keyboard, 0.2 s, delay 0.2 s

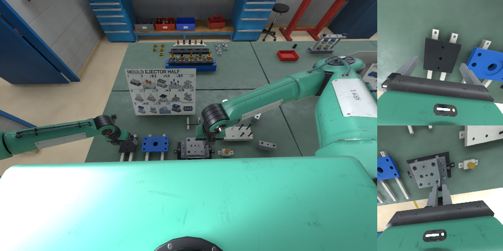R 84 548 215, 0 100 0, 100 0 1, 12. L -366 691 265, 1 100 0, 100 -1 3, 110. Base. Head -2 61. Camera 751, 0 88 48, 100 0 0

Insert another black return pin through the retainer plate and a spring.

R> a1 f5 x12
